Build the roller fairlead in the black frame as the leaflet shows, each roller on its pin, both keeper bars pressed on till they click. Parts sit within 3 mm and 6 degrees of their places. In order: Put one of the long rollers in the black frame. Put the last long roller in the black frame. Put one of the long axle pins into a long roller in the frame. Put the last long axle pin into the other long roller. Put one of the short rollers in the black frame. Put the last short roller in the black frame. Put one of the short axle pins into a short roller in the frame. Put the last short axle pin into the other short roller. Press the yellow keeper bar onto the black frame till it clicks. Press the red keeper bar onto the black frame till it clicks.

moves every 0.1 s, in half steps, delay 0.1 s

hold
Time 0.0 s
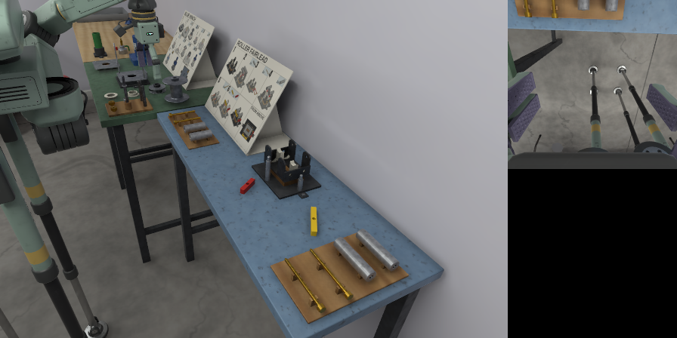C534 R426589506500600500547500412120e344565510

Re506512510
Re515530522
Re521540530
hold
hold
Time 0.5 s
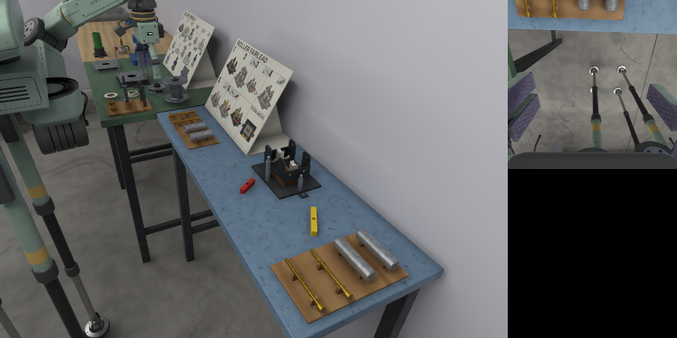C534 R426589506500600500547500412120e346570514

hold
B502498500
B509493500
B520484500
B530474500
B537467500
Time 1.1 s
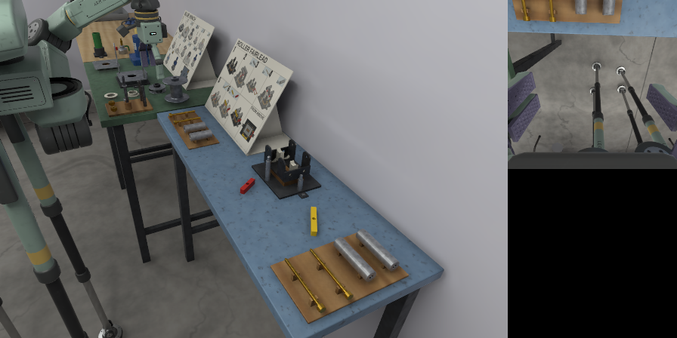C534 R430589506501600500547500412120e352571514

B540465500
B539467500
B534472500
B524480500
B512490500
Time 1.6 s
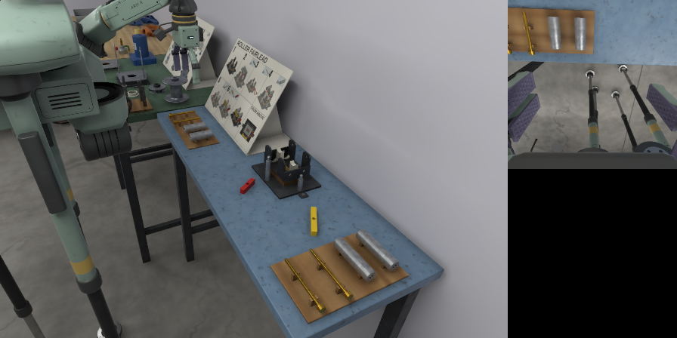C534 R457590500500600500547500412120e377571508

hold
hold
R518508480500510500460e504476491 B500500500
R544518458500522500460e522466495
R568526435500532500460e555472512
